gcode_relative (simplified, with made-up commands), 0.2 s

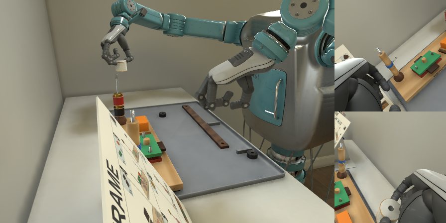R 633 -99 233, -23 35 -91, 84 54 -1, 18, tips 17 23 107, 17 69 108, 6 44 65. L 469 280 198, -3 -19 -98, -99 15 0, 17, tips 17 -24 106, 17 -70 107, 6 -44 74. Base. Camera 708 698 384, -26 -89 -37, -96 28 -1

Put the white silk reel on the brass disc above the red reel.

T1 G91 G1 X10.9 Y-2.1 Z-5.8 A-0.4 B-0.1 C-0.9 S3.3
T1 M100 (index) 0.4 -1.9 -0.3
T1 M100 (middle) 0.0 0.1 -1.1
T2 G91 G1 X0.0 Y0.0 Z0.0 A0.0 B0.0 C0.0 S17.9
